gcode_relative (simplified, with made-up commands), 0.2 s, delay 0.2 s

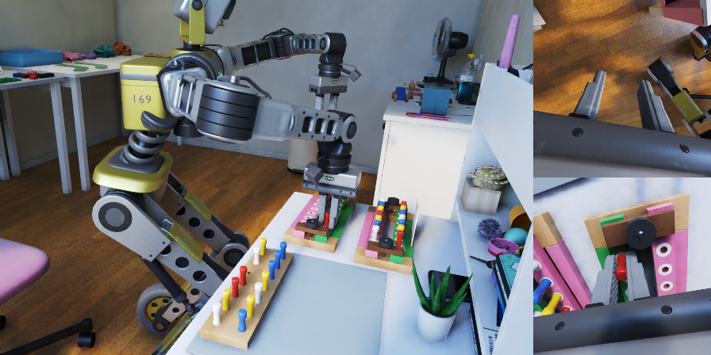R 371 -305 46, 1 0 -100, -92 38 0, 11. L 418 127 182, 0 0 -100, -83 -56 0, 39. Base. Camera 199 -1128 448, 4 94 -35, 100 -2 5

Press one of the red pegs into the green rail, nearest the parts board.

T1 G91 G1 X0.0 Y0.0 Z0.0 A0.0 B0.0 C0.0 S23.4
